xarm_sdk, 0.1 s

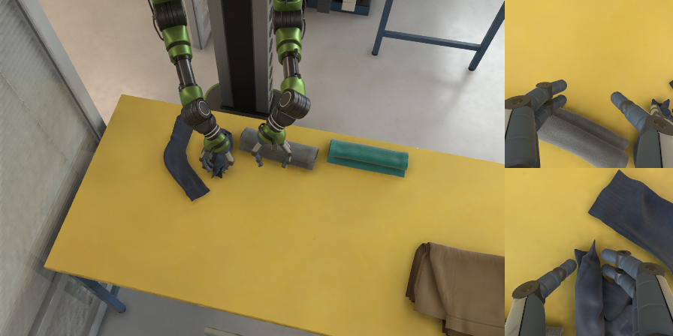R 579 84 829, 35 0 -94, 0 -100 0, 33, tips 0 -26 145, 12 25 146, -12 24 146. L 564 281 923, 36 10 -93, 26 -97 0, 60, tips 0 39 146, 12 -38 147, -12 -38 147. Base. Camera 1323 444 2328, -45 -14 -88, -24 97 -3
right.set_servo_cartesian([578.7, 84.1, 829.3, -179.9, -20.4, 0.1])
right.set_gripper_position(222)
right.move_thumb(0.0, -25.6, 145.0)
right.move_index(11.5, 24.9, 146.3)
right.move_middle(-11.5, 24.0, 146.3)
left.set_servo_cartesian([564.3, 280.7, 923.3, -179.8, -21.7, 15.1])
left.set_gripper_position(404)
left.move_thumb(0.0, 39.1, 145.6)
left.move_index(11.5, -37.8, 146.7)
left.move_middle(-11.5, -38.1, 146.7)
base.move(0.0, 0.0, 0.0)

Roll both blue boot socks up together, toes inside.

right.set_gripper_position(175)
right.move_thumb(0.0, -21.6, 145.0)
right.move_index(11.5, 20.9, 146.3)
right.move_middle(-11.5, 20.0, 146.3)
left.set_servo_cartesian([564.3, 280.7, 923.3, -179.8, -21.7, 15.0])
left.move_thumb(0.0, 39.0, 145.6)
left.move_index(11.5, -38.0, 146.7)
left.move_middle(-11.5, -38.5, 146.6)
base.move(-0.1, 0.0, 0.0)
